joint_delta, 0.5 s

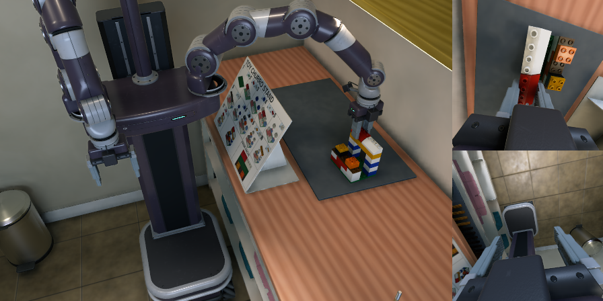R joints -11 2 27 124 0 27 11, 323 -134 224, 0 0 -100, 0 -100 0, 94. L joints 64 51 18 64 0 46 -60, 282 646 128, 0 1 -100, 7 -100 -1, 31. Torso joints 829. Base. Camera 1152 -14 975, -73 17 -66, 27 96 -6

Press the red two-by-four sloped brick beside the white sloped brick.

R497501500499499501504500 L501518498487501499498469 B500500500
